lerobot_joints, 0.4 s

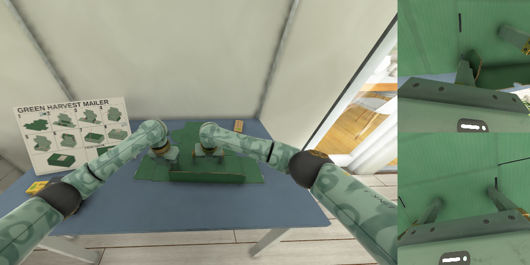R joints 80 11 -83 71 89 -97 90, 592 -42 16, 20 0 -98, 0 -100 0, 109. L joints 63 24 -53 89 103 -121 75, 533 117 40, -1 -17 -98, -28 -94 17, 0. Torso joints 257. Base. Head 0 39. Camera 184 0 523, 78 0 -63, 0 -100 0
{"right_j1.pos": 80.4, "right_j2.pos": 11.3, "right_j3.pos": -82.8, "right_j4.pos": 71.5, "right_j5.pos": 89.1, "right_j6.pos": -96.6, "right_j7.pos": 90.2, "right_grip.pos": 99, "left_j1.pos": 62.9, "left_j2.pos": 24.2, "left_j3.pos": -53.0, "left_j4.pos": 89.0, "left_j5.pos": 102.8, "left_j6.pos": -121.2, "left_j7.pos": 74.9, "left_grip.pos": 0, "t1.pos": 257.0, "forward.pos": 0.0, "left.pos": 0.0, "turn_left.pos": 0.0, "pan.pos": 0.0, "tilt.pos": 39.0}

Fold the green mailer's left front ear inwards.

{"right_j1.pos": 79.3, "right_j2.pos": 11.0, "right_j3.pos": -83.1, "right_j4.pos": 70.1, "right_j5.pos": 88.2, "right_j6.pos": -95.2, "right_j7.pos": 88.6, "right_grip.pos": 100, "left_j1.pos": 64.1, "left_j2.pos": 21.8, "left_j3.pos": -58.3, "left_j4.pos": 93.3, "left_j5.pos": 102.4, "left_j6.pos": -119.8, "left_j7.pos": 96.5, "left_grip.pos": 0, "t1.pos": 256.1, "forward.pos": 0.1, "left.pos": -0.1, "turn_left.pos": 0.0, "pan.pos": -0.2, "tilt.pos": 39.0}
